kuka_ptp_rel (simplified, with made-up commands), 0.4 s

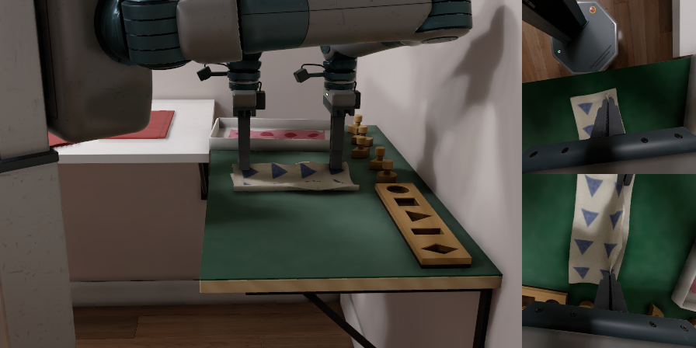R joints 97 38 -110 115 -91 75 -68, 535 -186 32, -2 -3 -100, 60 80 -3, 2. L joints 86 6 -98 123 -98 84 -100, 372 -66 32, -2 -3 -100, 60 80 -3, 2. Torso joints 623. Base. Camera -432 -1085 466, 60 72 -33, 77 -64 1

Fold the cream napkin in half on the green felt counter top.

R: PTP_REL {A1 -0.10, A2 -0.16, A3 0.03, A4 -0.12, A5 -0.04, A6 -0.01, A7 0.06}
R: GRIP(3.4)
L: GRIP(3.4)
